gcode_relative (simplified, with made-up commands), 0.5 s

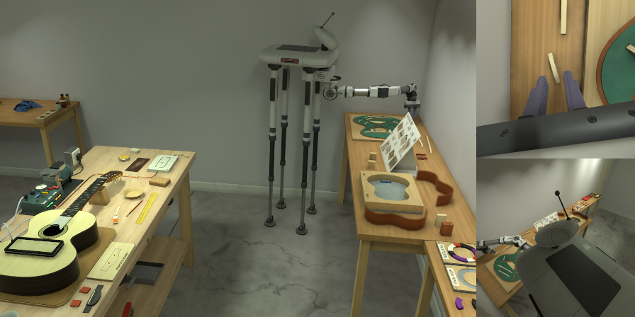R 826 292 65, 20 -39 -90, -89 -45 0, 24. Base. Camera 846 -3214 1256, -35 83 -43, 92 38 -1

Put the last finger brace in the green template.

G91 G1 X10.1 Y-13.5 Z-31.8 A0.0 B0.1 C4.1 S23.9
